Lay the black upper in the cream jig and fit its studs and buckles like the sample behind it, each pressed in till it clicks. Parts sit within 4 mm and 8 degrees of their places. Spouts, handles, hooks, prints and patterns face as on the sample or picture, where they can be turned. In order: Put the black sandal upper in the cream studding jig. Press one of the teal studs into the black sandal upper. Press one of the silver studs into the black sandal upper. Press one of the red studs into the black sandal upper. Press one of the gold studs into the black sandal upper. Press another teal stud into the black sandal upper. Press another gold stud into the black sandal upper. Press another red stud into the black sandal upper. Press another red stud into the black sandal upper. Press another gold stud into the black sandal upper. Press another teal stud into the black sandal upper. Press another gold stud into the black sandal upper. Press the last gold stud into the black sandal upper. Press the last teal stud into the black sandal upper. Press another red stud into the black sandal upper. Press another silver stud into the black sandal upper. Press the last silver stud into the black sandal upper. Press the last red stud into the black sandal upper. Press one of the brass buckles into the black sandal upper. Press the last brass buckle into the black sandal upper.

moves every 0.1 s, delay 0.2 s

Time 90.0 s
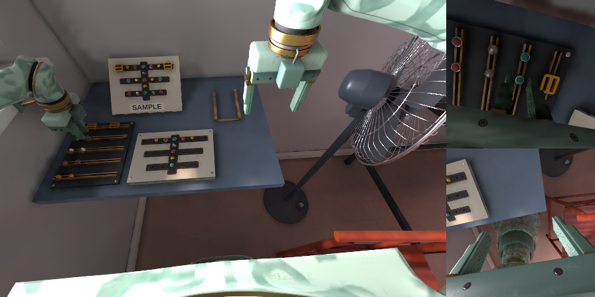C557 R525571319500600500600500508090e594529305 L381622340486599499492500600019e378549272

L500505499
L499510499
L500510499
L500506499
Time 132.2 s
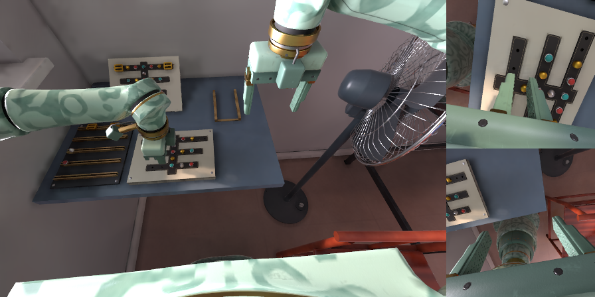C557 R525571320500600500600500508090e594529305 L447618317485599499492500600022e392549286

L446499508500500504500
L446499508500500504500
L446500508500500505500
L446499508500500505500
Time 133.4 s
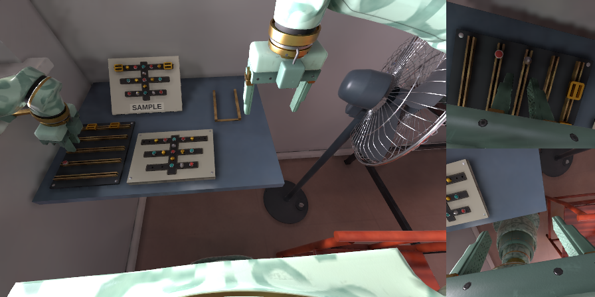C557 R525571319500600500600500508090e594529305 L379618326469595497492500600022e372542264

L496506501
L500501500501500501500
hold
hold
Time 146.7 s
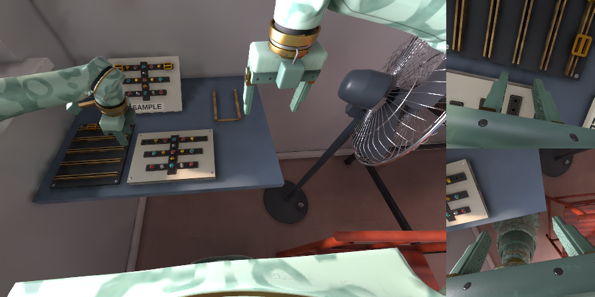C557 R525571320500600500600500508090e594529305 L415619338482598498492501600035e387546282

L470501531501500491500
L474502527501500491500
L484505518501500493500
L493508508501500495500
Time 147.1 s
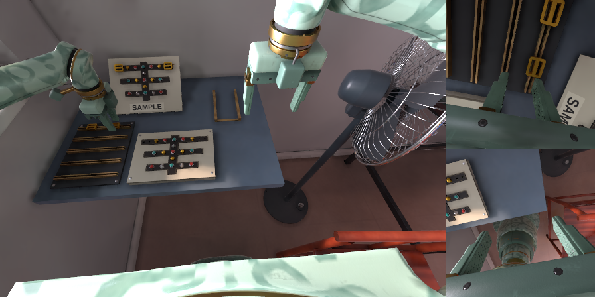C557 R525571320501600500600500508090e594529305 L401619352496600499492501600035e389548283

L499507502501500498500
hold
hold
hold
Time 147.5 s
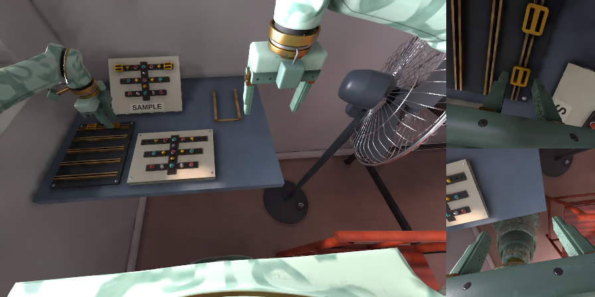C557 R525571320501600500600499508090e594529305 L400622354500600500492500600035e391550284

L500506499
L499511499
L500510499
L500506499
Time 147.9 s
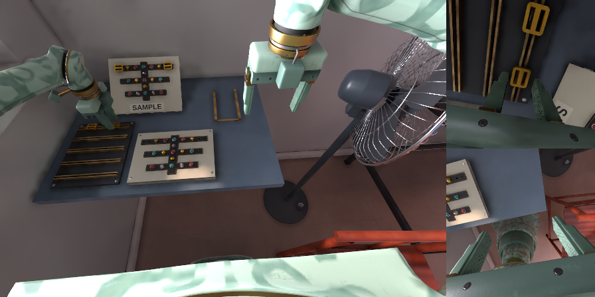C557 R525571320500600500600500508090e594529305 L399624354500600500492500600035e391552284

hold
hold
L500500500500500500477
hold
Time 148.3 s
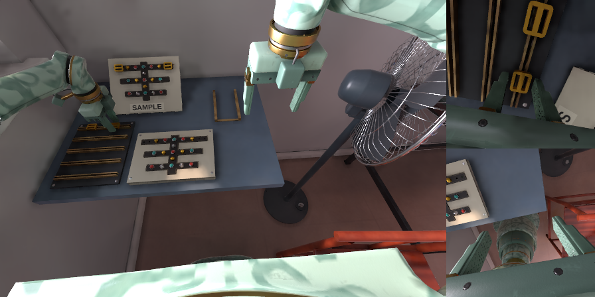C557 R525571320500600500600500508090e594529305 L399626354500600500492500600035e391553284

hold
hold
L500498499
L500492499
L503485499
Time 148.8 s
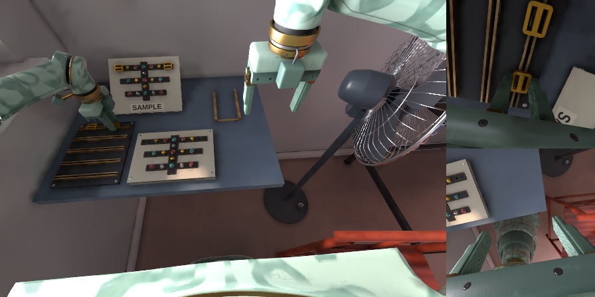C557 R525571320501600500600500508090e594529305 L399626354500600500492500600024e391552284

L516481497
L531482494
L544489492
L552496490
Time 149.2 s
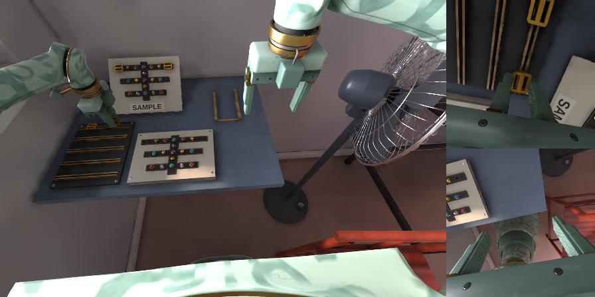C557 R525571320501600500600499508090e594529305 L406619353500600500492500600024e390549284

L554499490e512506508
L554499490
L555500490
L555499490
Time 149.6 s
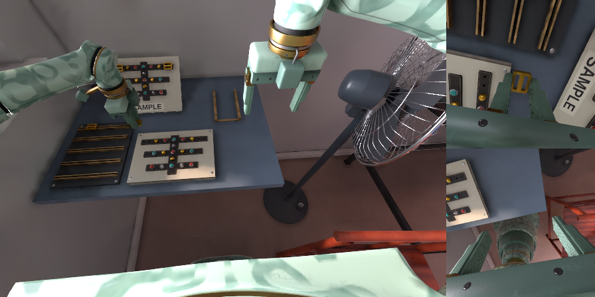C557 R525571320501600500600499508090e594530305 L430618349499600500492500600024e395550287

L554499490
L554499490
L554499490
L554500490
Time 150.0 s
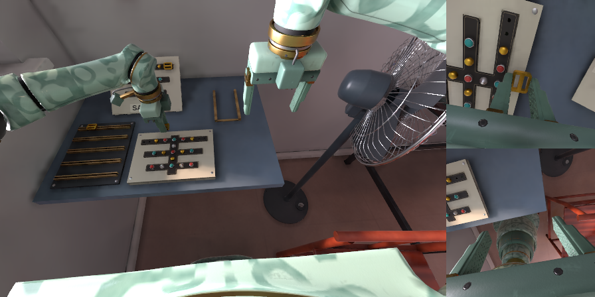C557 R525571320501600500600499508090e594530305 L451618346499600500492500600024e402551292

L551501490499500499500
L545502491
L529507494
L513511497
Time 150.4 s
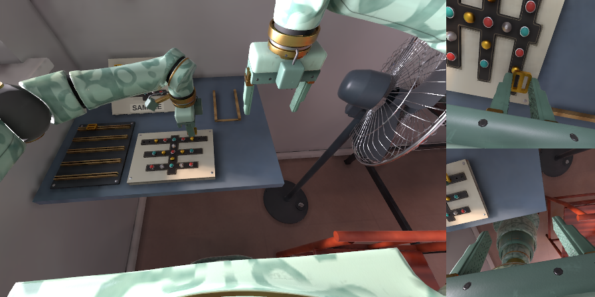C557 R525571320501600500600499508090e593530305 L476619342500600500492500600024e420553299

L504508499
hold
hold
hold
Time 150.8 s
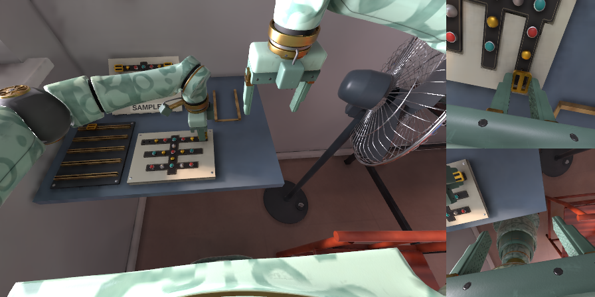C557 R525571320501600500600499508090e594530305 L480622341500600500492500600024e423555299

L498502499500501500500
L496504498500502500500
L497504498
L499503499
L500504500e500507499
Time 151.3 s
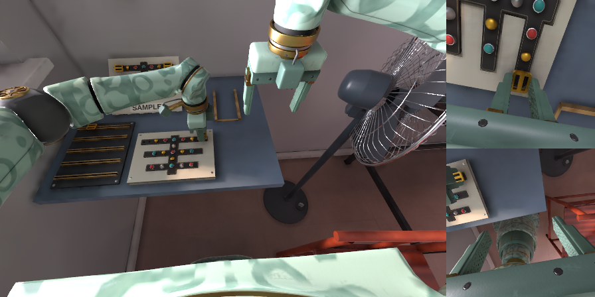C557 R525571320500600500600500508090e594530305 L479623341500600500494500600024e422556299

L500506500
L500507500
L500507500
L500511499
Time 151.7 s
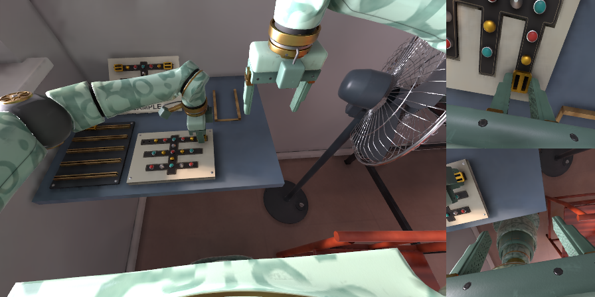C557 R525571319500600500600500508090e594529305 L479625341500600500494500600024e422557298

L500514499
L499515499
hold
hold
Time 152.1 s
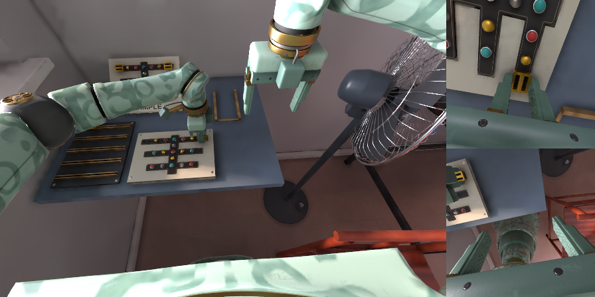C557 R525571320500600500600500508090e594530305 L479626341500600500494500600024e422558299

L499507500
L499502500500500500510
L499501500500500500507
hold
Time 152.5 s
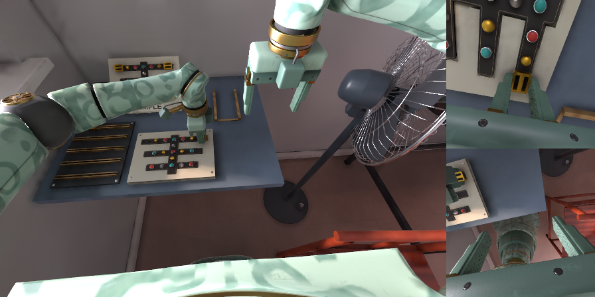C557 R525571319500600500600500508090e593529305 L479625341500600500494500600026e422558298

hold
L501497499
L500492499
L498487500
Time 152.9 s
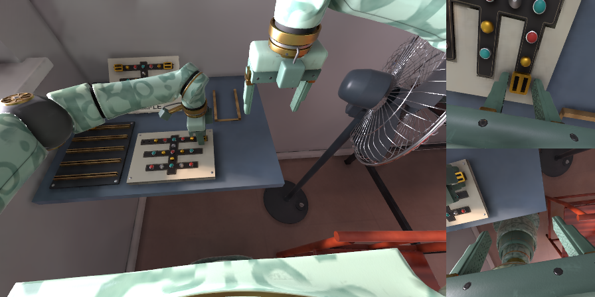C557 R525571319500600500600500508090e594529305 L479626341500600500494500600031e422558298

L487483501
L474482503500500500504
L460489505500500501500
L451496506
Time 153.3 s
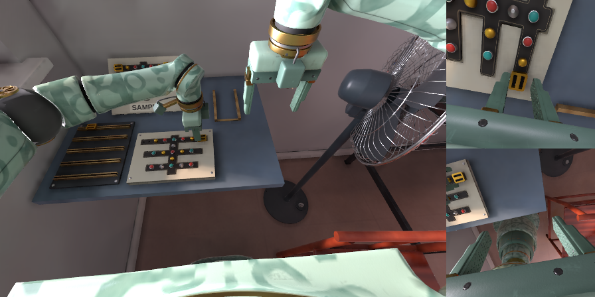C557 R525571319500600500600500508090e593529305 L473619341500600500494500600035e416553298

L448500506500500502500
L448500506500500503500
L449500507
L448500507500500502500
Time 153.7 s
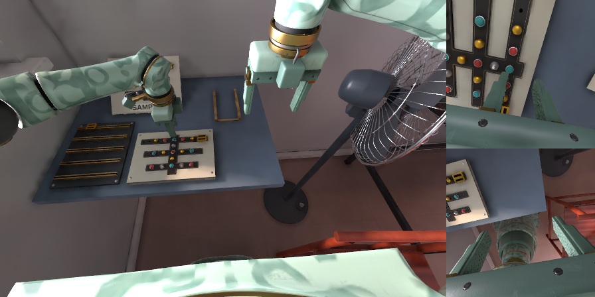C557 R525571319500600500600500508090e594529305 L451618344498600500494500600035e403550293

L448500506500500503500
L448500506500499503500
L448499507500499503500
L449499507500500503500
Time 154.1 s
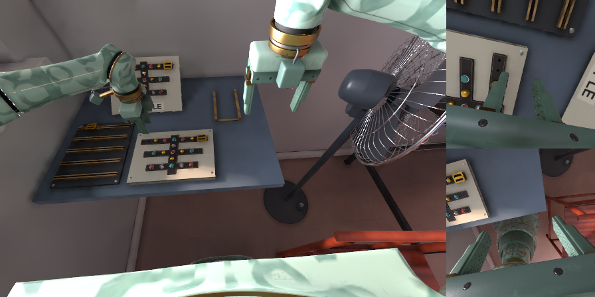C557 R525571319500600500600500508090e594529305 L427618346495600500493500600035e393548287

L449500506500500503500
L448500506
L448500506500499502500
L449500506500499503500
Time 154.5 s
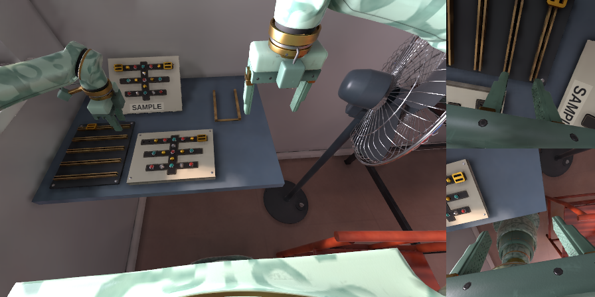C557 R525571319500600500600500508090e594529305 L407618349491600499493500600035e389547284

L452500506500500503500
L458501505500500503500
L472505503
L487508501501500502500
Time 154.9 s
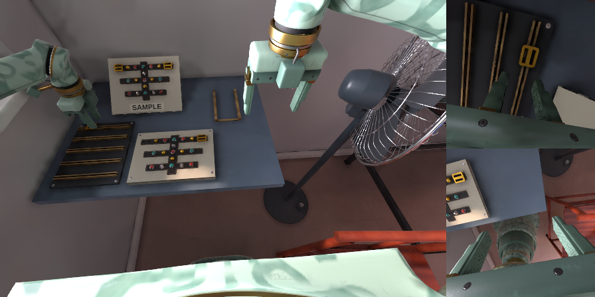C557 R525571319500600500600500508090e594529305 L383618351488599499492500600035e387547282

L496506501
L499502500
hold
hold
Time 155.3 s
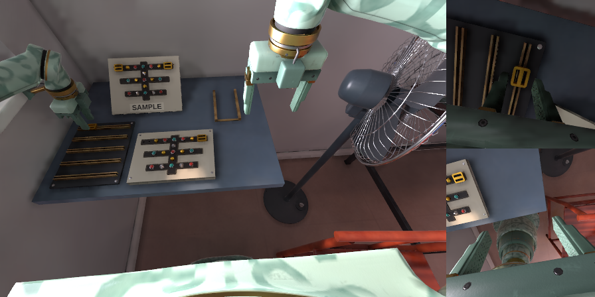C557 R525571319500600500600500508090e594529305 L380621352486599499492500600035e388548282

L500506500
L500512499
L500511499
L500506499
L500502500
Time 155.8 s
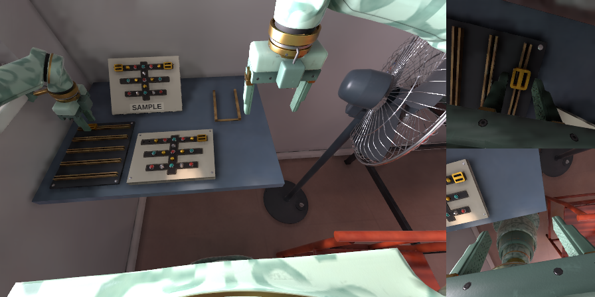C557 R525571319500600500600500508090e594529305 L380624352486599499492500600035e389550283

hold
hold
L500499499500500500477
hold
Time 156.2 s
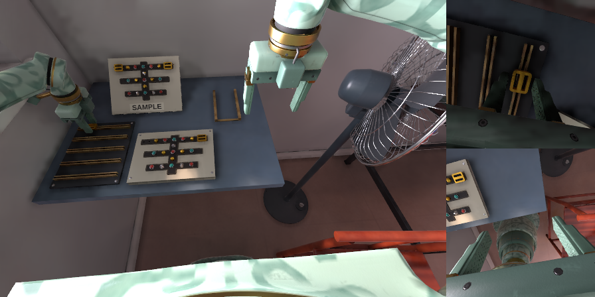C557 R525571319500600500600500508090e594529305 L379625352486599499492500600035e389551283

hold
hold
L500498500
L500492500
L503486499
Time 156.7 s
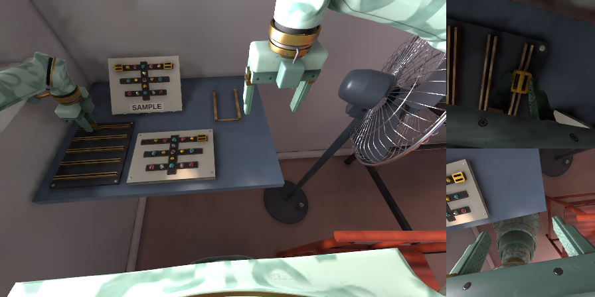C557 R525571319500600500600500508090e594529305 L379625352486599499492500600024e389550283

L515482495
L529482490e491492493
L541488487e493496494
L550496485
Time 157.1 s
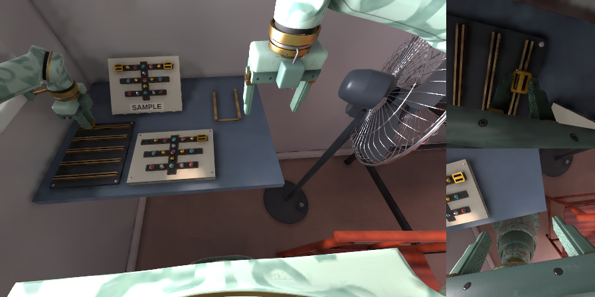C557 R525571319501600500600499508090e594529304 L384619351486599500492499600024e386547281

L552499484
L553499484
L553499483
L552500483
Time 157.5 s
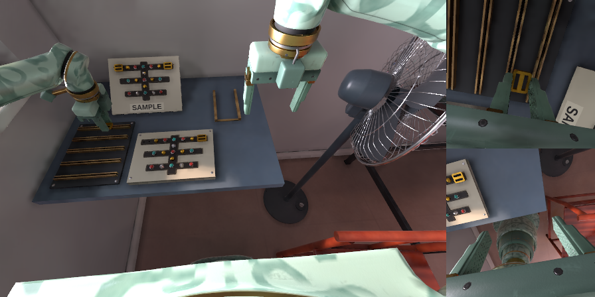C557 R525571319501600500600500508090e594529305 L405618344486599500492499600024e386546281

L549501485499500500500
L544503487
L528508491
L512511495
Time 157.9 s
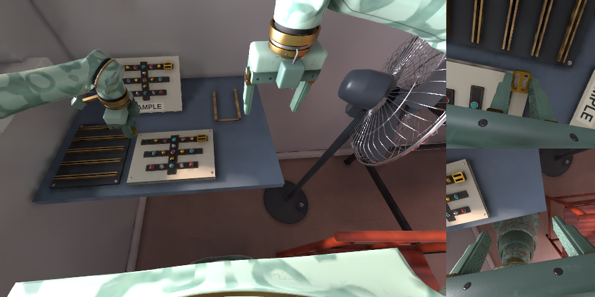C557 R525571319501600500600499508090e594529305 L428618338486599499492500600024e392547286

L504508498500500499500
hold
hold
hold
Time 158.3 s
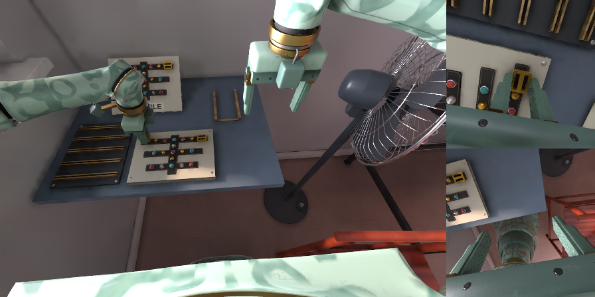C557 R525571319501600500600499508090e594529305 L433622337486599499492500600024e393549286

L498502499500501500500
L497506499
L498507499500501500500
L500506499
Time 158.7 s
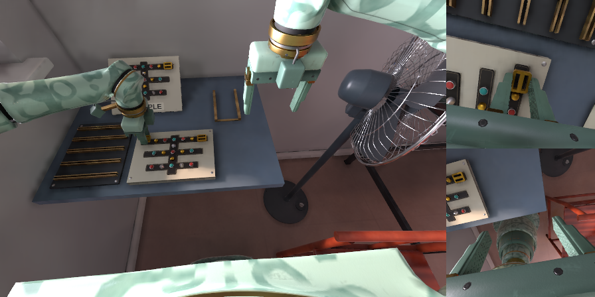C557 R525571319500600500600500508090e594529305 L433623336486599499493500600024e393550286

L500506499
L500507500
L500510500
L500513500
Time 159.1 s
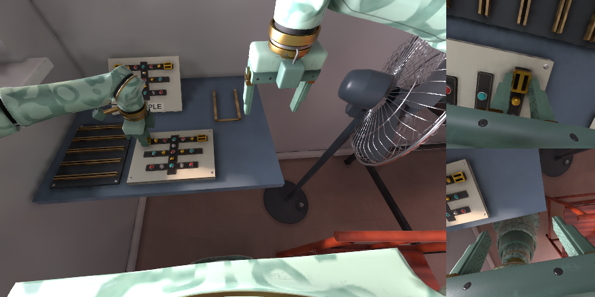C557 R525571320500600500600500508090e593529305 L432625337486599500493500600024e393551286

L499514499
hold
hold
L499507500
L499501500499500500510
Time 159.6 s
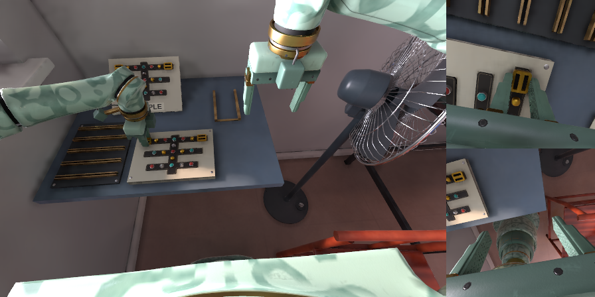C557 R525571320500600500600500508090e593530305 L432625337486599500494499600024e393552287

L500500500500500500507
hold
L500498499
L500498499
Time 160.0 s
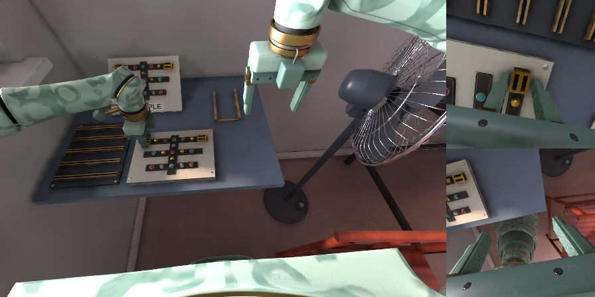C557 R525571319500600500600500508090e594529304 L433625336486599499494500600031e393551286

L500494500
L500487500
L499475499
L498465497
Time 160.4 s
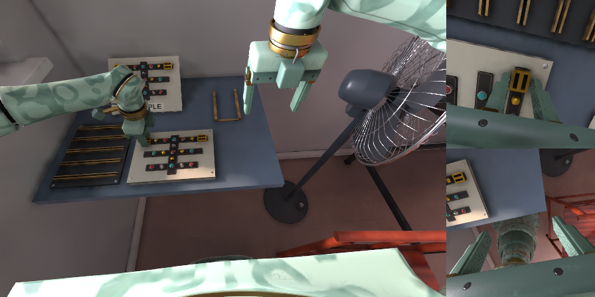C557 R525571319500600500600500508090e594529304 L432623336486599500494499600031e393550286

L492459493
L485458488500500500540
L479462482499500500540e478482481
L473466478499500500540
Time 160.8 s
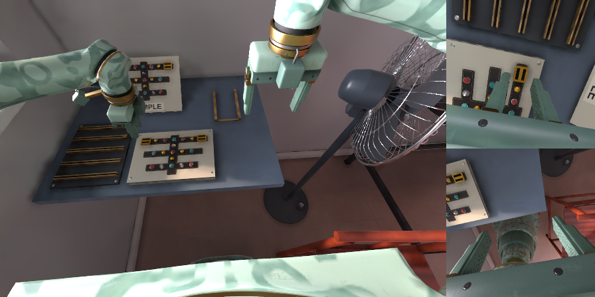C557 R525571319500600500600500508090e594529305 L429606334486599500493499600042e387540283

L470469476500500500519
L470470475
L473472477499500501500
L476475480
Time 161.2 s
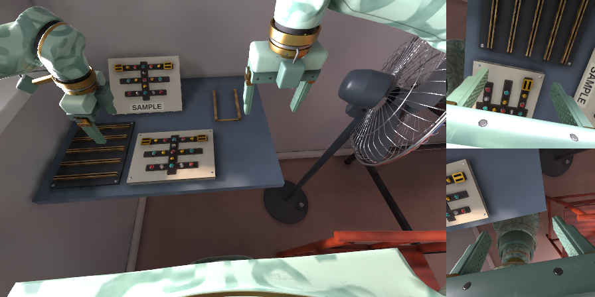C557 R525571319500600500600500508090e594529305 L417592324487599500493499600090e376533270

L483482486
L490490491
L495495496
hold
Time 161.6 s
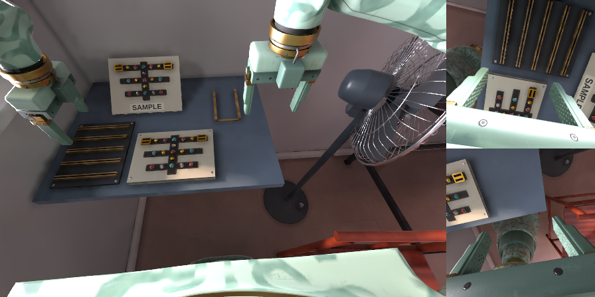C557 R525571319500600500600500508090e594529305 L410584317487599499493500600090e371530262

L500500499
hold
hold
hold
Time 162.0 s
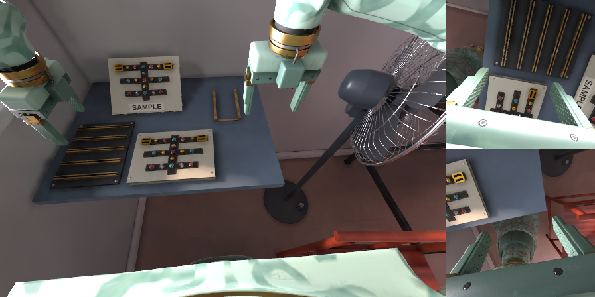C557 R525571319500600500600500508090e594529305 L409583317486599499493500600090e371530262

hold
hold
hold
hold
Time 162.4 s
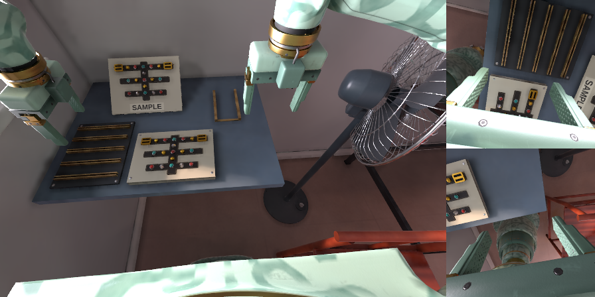C557 R525571319500600500600500508090e594529305 L409583317486599499493500600090e371530262

hold
hold
hold
hold
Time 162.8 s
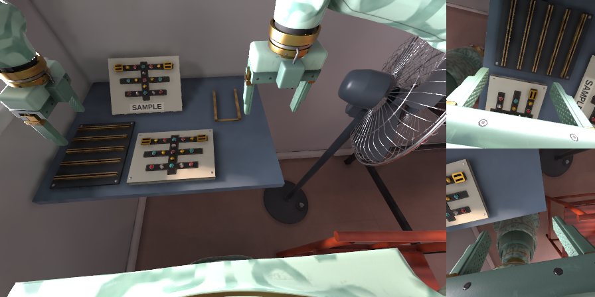C557 R525571319500600500600500508090e594529305 L409583317486599499493500600090e371530262

done
